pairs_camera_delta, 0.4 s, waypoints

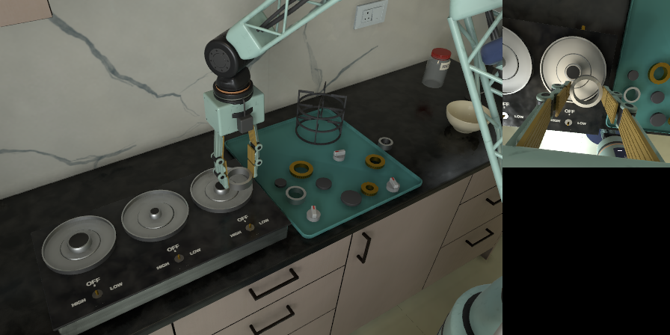R -34 14 1113, 3 76 65, 87 -34 36, 71. Camera 1737, -1 -76 -65

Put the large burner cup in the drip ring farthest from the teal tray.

position x=-136 y=+32 z=-57 rotation rx=-0.5 ry=-0.7 rz=+0.7 grip=-8
